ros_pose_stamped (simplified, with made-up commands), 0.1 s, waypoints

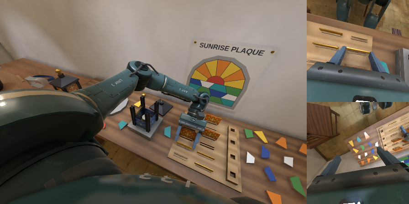R 373 -304 393, 0 0 -100, 0 100 0, 110. L 391 110 32, -70 -15 -70, -21 98 1, 70. Base. Head 39 42. Camera 94 52 521, 57 46 -67, 63 -78 0
right_pose: {position: {x: 0.3726, y: -0.3035, z: 0.3928}, orientation: {x: 0.000, y: -1.000, z: 0.000, w: 0.000}}
right_gripper: {position: 0.1100}
left_pose: {position: {x: 0.3915, y: 0.1099, z: 0.0322}, orientation: {x: 0.099, y: -0.917, z: 0.039, w: 0.385}}
left_gripper: {position: 0.0699}
base: {forward: 0.0000, left: 0.0000, turn_left: 0.000}
head: {pan: 0.682, tilt: 0.741}

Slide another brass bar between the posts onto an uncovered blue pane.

right_pose: {position: {x: 0.3727, y: -0.3035, z: 0.3924}, orientation: {x: 0.000, y: -1.000, z: 0.000, w: 0.000}}
left_pose: {position: {x: 0.3918, y: 0.1100, z: 0.0315}, orientation: {x: 0.102, y: -0.915, z: 0.038, w: 0.387}}
left_gripper: {position: 0.0665}
base: {forward: 0.0000, left: 0.0004, turn_left: 0.000}
head: {pan: 0.671, tilt: 0.737}
